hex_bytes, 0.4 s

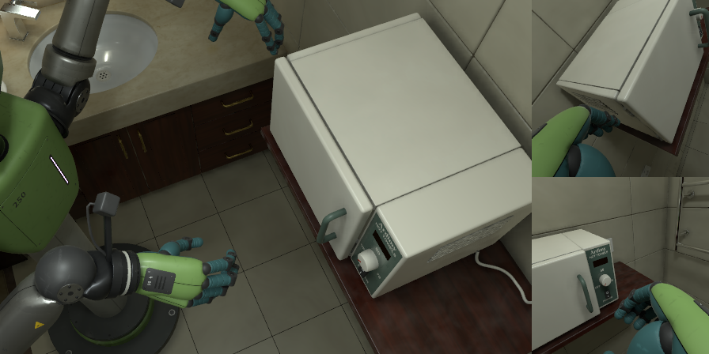R -59 768 273, 39 71 58, 88 -12 -46, 43, tips 16 21 124, 21 77 125, 4 80 125, -12 78 122, -27 80 109. L -17 747 676, 0 100 0, -98 0 20, 96, tips 15 12 123, 21 -106 124, 4 -106 125, -13 -107 122, -28 -104 102. Camera 981, 3 89 46, 100 -3 0

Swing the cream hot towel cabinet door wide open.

81CA73AC66B9CA393BA2A8038187FC8007F57FE8008037FF8008008007FE7DD7FD800800800800800800000800800800800800800800800800800800800800800800
